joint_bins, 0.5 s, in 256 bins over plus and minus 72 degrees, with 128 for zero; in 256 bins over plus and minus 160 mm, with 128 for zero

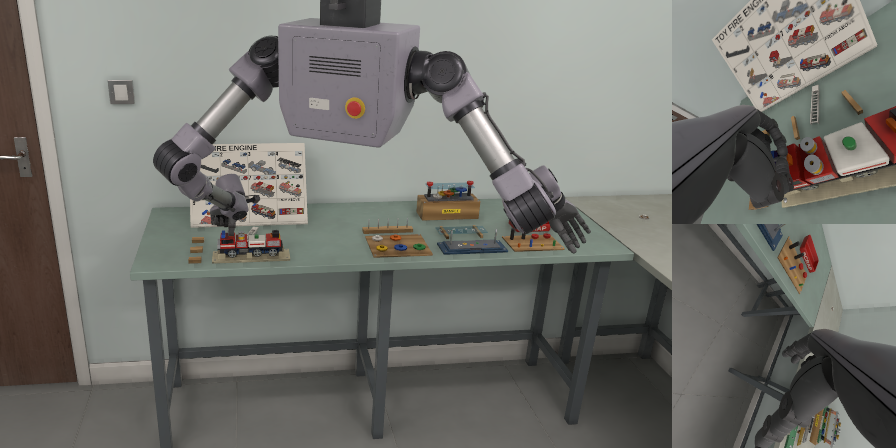R joints -26 41 110 0 -66 6, 322 -550 191, -23 -61 -76, 95 2 -30, 96, tips 15 -12 123, 26 105 124, 5 106 125, -16 106 122, -40 102 103. L joints -46 29 103 -24 -40 85, 201 471 83, 1 0 -100, -71 -70 -1, 0, tips 16 -36 104, 22 -54 105, 5 -44 67, -12 -41 59, -27 -39 54. Torso joints 645. Base. Camera -1439 -560 934, 85 35 -39, 38 -92 2

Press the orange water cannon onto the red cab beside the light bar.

129 127 128 128 128 127 255 128 128 128 128 128 128 128 128 128 128 128 128 128 128 128 125 132 133 130 124 129 1 128 130 129 128 125 129 128 128 129 128 128 130 128 128 129 129 128 128 128
